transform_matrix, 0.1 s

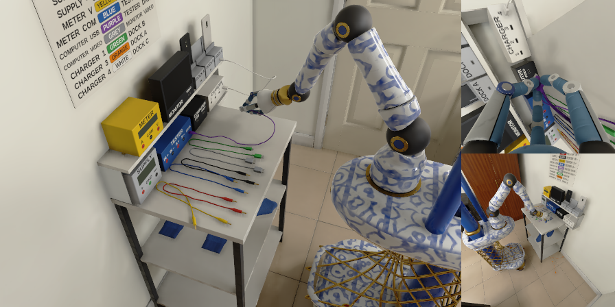R 616 -195 908, 83 -12 -54, -29 74 -61, 8, tips 0 -7 145, 12 6 147, -14 7 147. Base. Camera 180 912 1749, 31 -67 -67, -92 -38 -4
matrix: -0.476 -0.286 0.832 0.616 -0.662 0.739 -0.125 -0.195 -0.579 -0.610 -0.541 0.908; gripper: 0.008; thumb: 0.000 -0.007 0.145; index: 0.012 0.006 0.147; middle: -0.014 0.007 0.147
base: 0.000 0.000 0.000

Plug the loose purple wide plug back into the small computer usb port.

matrix: -0.299 -0.394 0.869 0.665 -0.866 0.494 -0.074 -0.163 -0.401 -0.775 -0.489 0.900; gripper: 0.000; thumb: 0.000 0.001 0.141; index: -0.014 0.000 0.132; middle: 0.011 0.000 0.132
